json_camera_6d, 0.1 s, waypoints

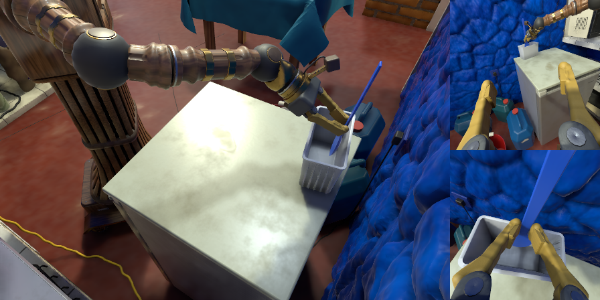R 248 -56 637, 80 56 22, -36 74 -57, 15. L -158 -532 937, 60 65 -46, -79 40 -46, 100. Camera 623, -4 -63 -78
{"right": {"position": [0.248, -0.056, 0.637], "rotation": [0.480, -0.373, -0.794, -0.365, 0.739, -0.567], "gripper": 0.015}, "left": {"position": [-0.158, -0.532, 0.937], "rotation": [0.111, -0.641, -0.759, -0.793, 0.403, -0.456], "gripper": 0.100}}

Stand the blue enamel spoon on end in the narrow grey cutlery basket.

{"right": {"position": [0.255, -0.028, 0.667], "rotation": [0.472, -0.378, -0.797, -0.365, 0.739, -0.566], "gripper": 0.013}, "left": {"position": [-0.158, -0.532, 0.938], "rotation": [0.109, -0.642, -0.759, -0.794, 0.403, -0.455], "gripper": 0.100}}
